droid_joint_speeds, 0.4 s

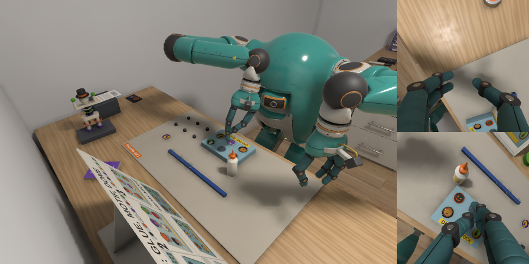R joints 128 35 -73 117 86 -94 156, 404 49 98, 34 1 -94, 65 -73 23, 0, tips 0 24 139, 12 23 156, -12 24 156. L joints 108 97 -64 118 -72 96 22, 428 319 117, 0 0 -100, 89 -45 0, 34, tips 0 26 146, 12 -25 147, -12 -25 147. Torso joints 382. Base. Camera 880 442 557, -51 -63 -59, -75 66 -5

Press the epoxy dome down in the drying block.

[-0.35, 0.37, 0.10, -0.06, -0.15, 0.36, -0.36, 1.00, 0.000, 0.000, 0.000, 0.000, 0.000, 0.000, 0.000, 0.000, 0.000, 0.00, 0.00, 0.00, 0.00, 0.00, 0.00, 0.00, 0.73, 0.000, 0.000, 0.000, 0.000, 0.000, 0.000, 0.000, 0.000, 0.000, 0.000, 0.000, 0.000, 0.000]
